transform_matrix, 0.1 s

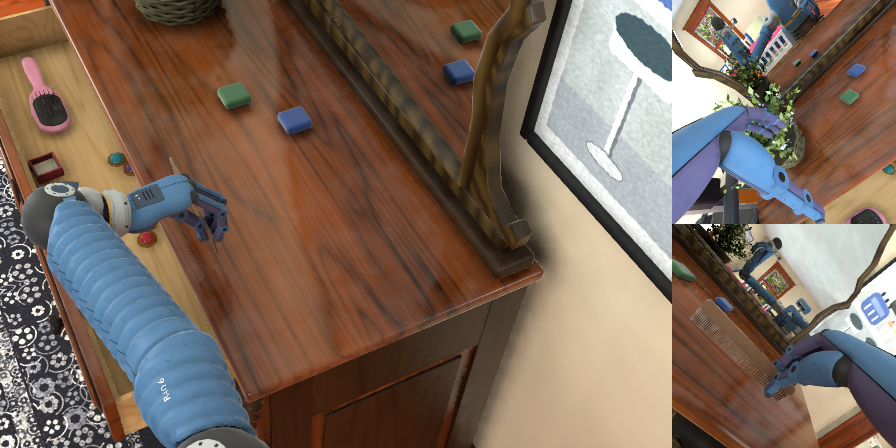R 685 69 64, 54 -6 -84, 84 5 53, 2, tips 15 27 144, 24 44 142, 7 45 141, -10 46 138. L 677 564 251, 0 0 -100, -100 0 0, 116, tips 15 27 139, 23 -111 142, 6 -111 142, -11 -112 137. Camera 439 -726 1058, 32 56 -77, 89 -46 4
right matrix: -0.005 0.844 0.536 0.685 0.997 0.047 -0.065 0.069 -0.080 0.534 -0.842 0.064; gripper: 0.002; thumb: 0.015 0.027 0.144; index: 0.024 0.044 0.142; middle: 0.007 0.045 0.141; ring: -0.010 0.046 0.138
left matrix: 0.000 -1.000 -0.002 0.677 -1.000 0.000 -0.001 0.564 0.001 0.002 -1.000 0.251; gripper: 0.116; thumb: 0.015 0.027 0.139; index: 0.023 -0.111 0.142; middle: 0.006 -0.111 0.142; ring: -0.011 -0.112 0.137

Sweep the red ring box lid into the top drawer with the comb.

right matrix: 0.040 0.843 0.536 0.737 0.996 0.009 -0.089 0.085 -0.079 0.537 -0.840 0.064; gripper: 0.000; thumb: 0.016 0.043 0.143; index: 0.020 0.034 0.137; middle: 0.006 0.042 0.139; ring: -0.010 0.044 0.137
left matrix: 0.000 -1.000 -0.001 0.678 -1.000 0.000 -0.001 0.565 0.001 0.001 -1.000 0.250
